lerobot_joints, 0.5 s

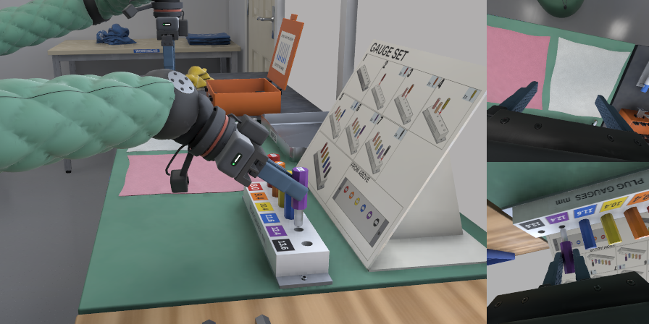R joints 104 68 -105 119 -135 53 -114, 826 -364 103, 82 5 -58, -6 100 0, 20. L joints 107 54 -89 119 106 -98 66, 643 220 180, 0 0 -100, 0 100 0, 110. Torso joints 464. Base. Camera 692 -1043 362, 9 95 -31, 100 -10 0
{"right_j1.pos": 104.4, "right_j2.pos": 68.1, "right_j3.pos": -105.2, "right_j4.pos": 119.0, "right_j5.pos": -134.8, "right_j6.pos": 52.9, "right_j7.pos": -114.2, "right_grip.pos": 19, "left_j1.pos": 107.2, "left_j2.pos": 54.0, "left_j3.pos": -89.4, "left_j4.pos": 119.2, "left_j5.pos": 105.7, "left_j6.pos": -97.6, "left_j7.pos": 66.3, "left_grip.pos": 100, "t1.pos": 463.8, "forward.pos": 0.0, "left.pos": 0.0, "turn_left.pos": 0.0}

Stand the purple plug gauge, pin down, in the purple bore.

{"right_j1.pos": 103.2, "right_j2.pos": 68.0, "right_j3.pos": -105.3, "right_j4.pos": 119.1, "right_j5.pos": -137.3, "right_j6.pos": 53.0, "right_j7.pos": -112.7, "right_grip.pos": 0, "left_j1.pos": 107.2, "left_j2.pos": 54.0, "left_j3.pos": -89.4, "left_j4.pos": 119.2, "left_j5.pos": 105.7, "left_j6.pos": -97.6, "left_j7.pos": 66.3, "left_grip.pos": 100, "t1.pos": 463.8, "forward.pos": 0.0, "left.pos": 0.0, "turn_left.pos": 0.0}
